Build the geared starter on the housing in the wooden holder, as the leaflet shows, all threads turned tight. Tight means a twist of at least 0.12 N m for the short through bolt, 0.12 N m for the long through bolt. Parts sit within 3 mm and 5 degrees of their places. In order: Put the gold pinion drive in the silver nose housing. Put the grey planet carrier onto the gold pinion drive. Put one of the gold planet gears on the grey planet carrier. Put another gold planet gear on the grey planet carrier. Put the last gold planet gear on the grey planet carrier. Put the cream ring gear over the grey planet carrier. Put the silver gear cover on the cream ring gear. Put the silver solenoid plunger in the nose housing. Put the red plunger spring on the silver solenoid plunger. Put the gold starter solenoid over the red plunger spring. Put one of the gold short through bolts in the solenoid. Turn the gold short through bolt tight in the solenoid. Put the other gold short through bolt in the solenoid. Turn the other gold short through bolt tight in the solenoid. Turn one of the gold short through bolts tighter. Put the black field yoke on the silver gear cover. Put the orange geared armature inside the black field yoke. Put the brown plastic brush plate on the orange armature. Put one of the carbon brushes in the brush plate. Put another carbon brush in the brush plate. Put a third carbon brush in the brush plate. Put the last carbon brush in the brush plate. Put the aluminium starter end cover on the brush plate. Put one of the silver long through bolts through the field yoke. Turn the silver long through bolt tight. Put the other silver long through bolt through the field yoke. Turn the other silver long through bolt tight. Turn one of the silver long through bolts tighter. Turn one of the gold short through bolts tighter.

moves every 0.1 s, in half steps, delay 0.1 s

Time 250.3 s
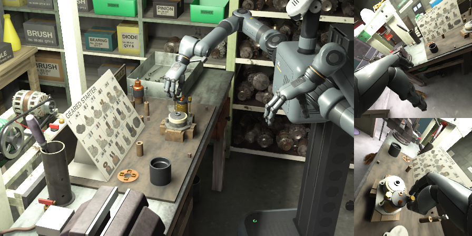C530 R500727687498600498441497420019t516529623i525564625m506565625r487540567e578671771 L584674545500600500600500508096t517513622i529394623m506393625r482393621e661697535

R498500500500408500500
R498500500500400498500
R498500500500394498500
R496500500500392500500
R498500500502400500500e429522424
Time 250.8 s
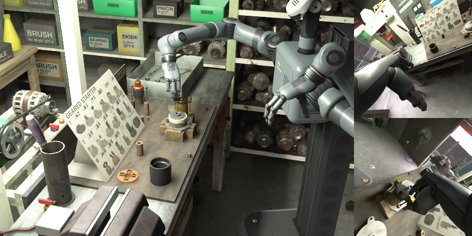C530 R499727688501600496523496403019t516529623i525564625m506565625r487540567e563679762 L584674546500600500600500508096t517513622i529394623m506393625r482393621e661697535

R500502500504426500500
R500502500504454500500
R500500502502480500500
R500500502502494500500
hold
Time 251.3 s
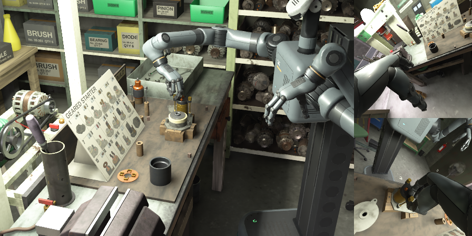C530 R499727688503600497573496432019t516529623i525564625m506565625r487540567e551683749 L584674545500600500600500508096t517513622i529394623m506393625r482393621e661697535

hold
hold
Rt500504500i499494500m500495500
R500500502m500494500
Rt500504500i499493499
R500500502500502498500t500504500i500498499m500494499
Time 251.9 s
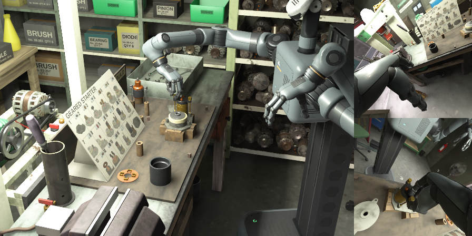C530 R499727688503600498573496432013t516532623i525561625m506561625r487540567e551683749 L584674545500600501600500508096t517513622i529394623m506393625r482393621e661697535

R500500500500512500500t500504500m500499499
R498500500500528500500t500504500
R500500502500558500500t501502499i500496499m500498499e537486549 Le502500500
R502500500500586500500t501506497i499493498m500494498r500500498
R504500500498600502500t502511496i499490497m500492497r500500497
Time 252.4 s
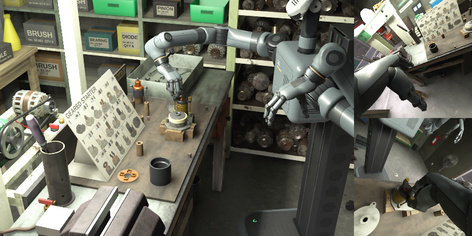C530 R499727688503600498556496417009t516535624i525561625m506559625r487540567e555682754 L584674545500600501600500508096t517513622i529394623m506393625r482393621e661697535

R504498500498604502500t502512496
R504498500498602500500i499492498m500495498r500500497e575460555
R502500500498600500500r500500497
R502498500498592502500
R502498498500586502500r500500497
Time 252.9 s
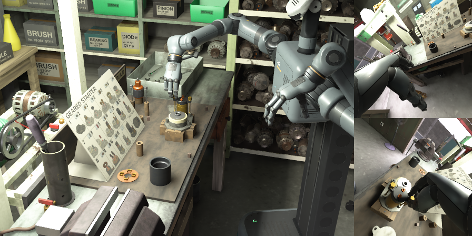C530 R500728687499600497459497409007t516535623i525559625m506557624r487540562e576672771 L584674545500600501600500508096t517513622i529394623m506393625r482393621e662697535

R502500498498584500500
R502500496498584500500
R502498496500586502500r500501498e488528499
R502498496500594500500
R500500496500600500500
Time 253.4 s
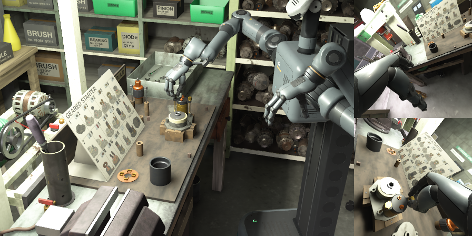C530 R500727687497600499410497457007t516535623i525559625m506557624r487541559e577674772 L584674545500600500600500508096t517513622i529394623m506393625r482393621e661697535

R498498496500602500500r500501498
R498498496500600502500e420524441
R498498496502580502500
R500498496502552500500e456504458
R500498498502528498500
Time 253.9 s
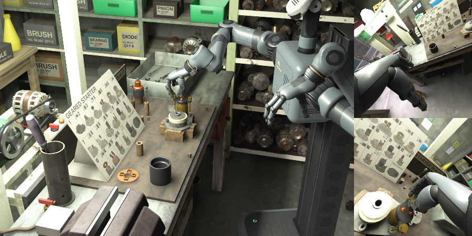C530 R499727686496600502411495545007t516535623i524558625m506557624r487542556e559682759 L584674545500600500600500508096t517513622i529394623m506393625r482393621e662697536

hold
R500498498
hold
Rt503510497i500495498m500497499r500501500
Rt501503499i500498499m500499499r500501500
Rt500499500i500501500m500501500r500499500
Rt500499500i500501500m500501500r500499500
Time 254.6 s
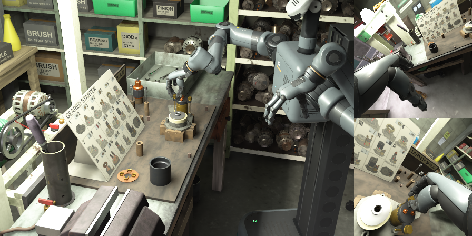C530 R499727686497600503414496552009t516534623i525559625m506558625r486543556e558682757 L584674546500600500600500508096t517513622i529394623m506393625r482393621e661697535

Rt500498500i500502500m500502500
Rt500498500i500502500m500502500
Rt500496500i501506500m500505500r500500502
Rt501497500i500504500m500506500r500499505
Rm500504500r500499507
Rm500501500r500498506
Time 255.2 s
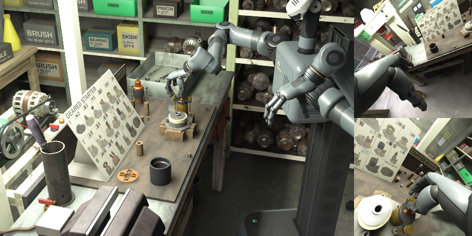C530 R499727686497600503414496551019t516529623i525565625m506565625r487541560e557681757 L584674545500600500600500508096t517513622i529394623m506393625r482393621e662697535

Rr500499505
hold
R500500500500498500500r500500502
R500500500500488500500
R502500502500472500500
